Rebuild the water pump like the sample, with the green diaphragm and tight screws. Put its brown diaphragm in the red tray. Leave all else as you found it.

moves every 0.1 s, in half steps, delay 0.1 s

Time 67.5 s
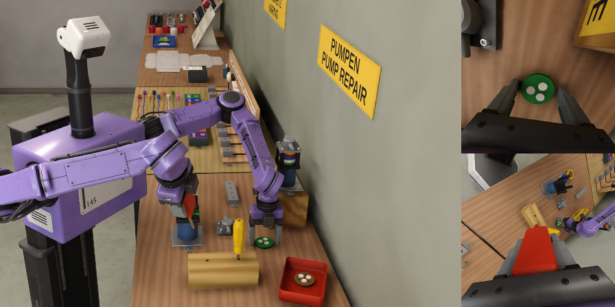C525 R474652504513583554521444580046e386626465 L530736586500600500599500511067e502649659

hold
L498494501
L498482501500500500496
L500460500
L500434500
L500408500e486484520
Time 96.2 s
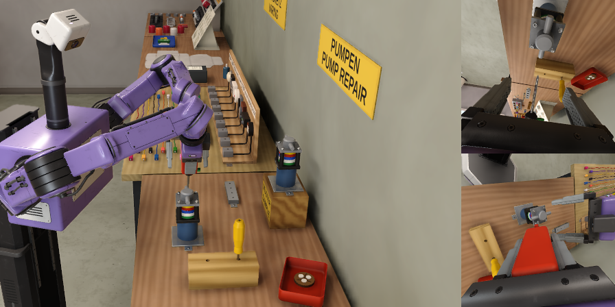C525 R474655563493583555491445583046e410624486 L471670587506584446599500511092e444630697

R489516578e525494529 L499498498
R490514574e521492531
R492510560
R495506540
R497502520
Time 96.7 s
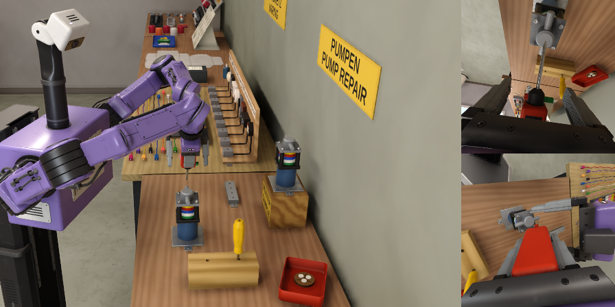C525 R472659580493583555491445583046e415622492 L471669586506583444599501511092e444630697

hold
hold
hold
hold
L494500500499500498462
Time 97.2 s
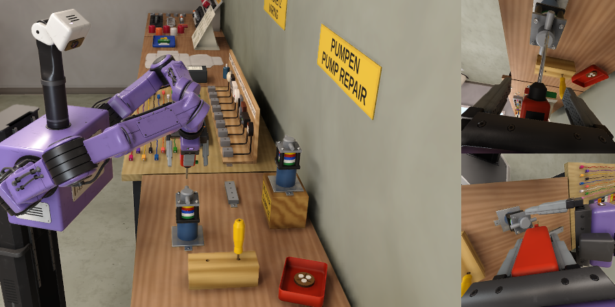C525 R471660583493583555491444583046e416622494 L471669586506583444599501511092e444630697

L487500500499502498500
hold
hold
hold
L497500499500500500525
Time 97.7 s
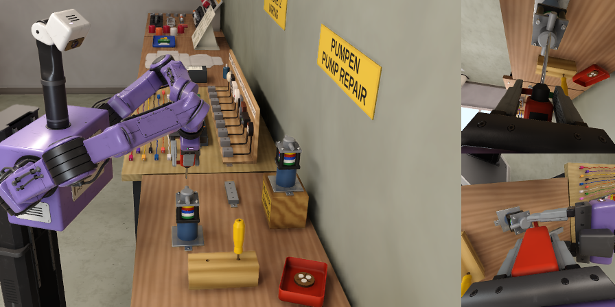C525 R471660583492583555491444582046e416622494 L469669586506583444599500511055e444631698

hold
hold
hold
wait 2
L500502513
L499508528
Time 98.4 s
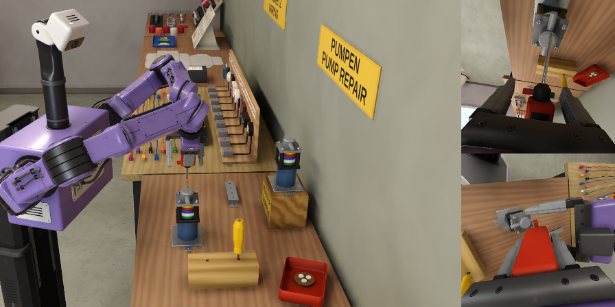C525 R471660583493583555491444583046e416622494 L469669586506583444599500511080e444630698

R498496501496500499500 L496516554
R495496504491500499500 L493526581e459560565
R492494507482500498500 L492532603e444580577
R488494508475500496500 L491536613
R486492509466500495500 L490536611
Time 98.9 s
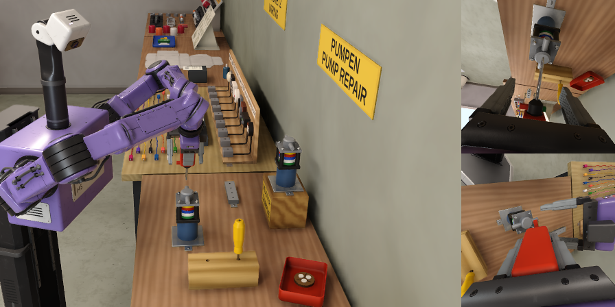C525 R471659583493586551490448585046e416620496 L469674599506582444599500511080e437640708

R484490508463500496500 L492534603
R482490509460500495500 L493526577
R482490509460500495500 L495518553
R484490508460500495500e492464568 L499510526
R484492508462502494500e492470568
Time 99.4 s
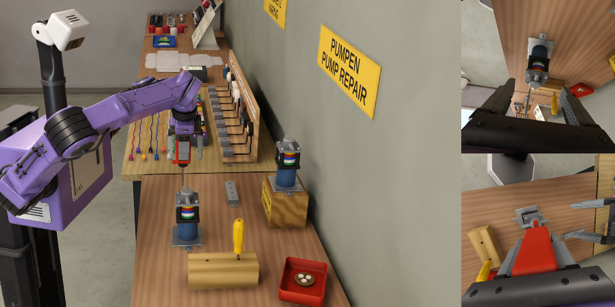C525 R467658585496597525489475596046e414610509 L467680620506582444599500511080e422658720

R486502507466500495500e495478559
R487518507471500497500
R492526503483500500500
R496528501
R499518498
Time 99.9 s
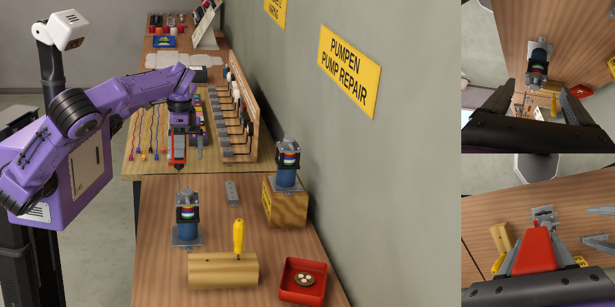C525 R464660587499600500489500599046e413606521 L467681621506583444599500511080e421659720

hold
hold
hold
hold
hold
